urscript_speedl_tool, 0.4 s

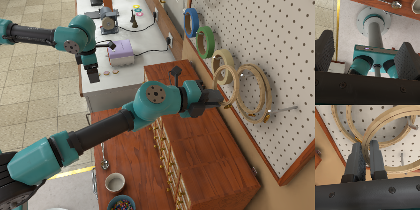R 166 473 463, 95 20 25, 19 -98 5, 11. L -262 619 756, 0 100 0, 33 0 -94, 94. Camera 1072, 0 73 68, 100 -1 0

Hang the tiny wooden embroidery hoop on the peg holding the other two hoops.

speedl(in_tool([0.000, 0.009, 0.088, -0.23, 0.00, 0.00]), a=5) # right
rq_move(255) # right
speedl(in_tool([0.000, 0.000, 0.000, 0.00, 0.00, 0.00]), a=5) # left
rq_move(0) # left
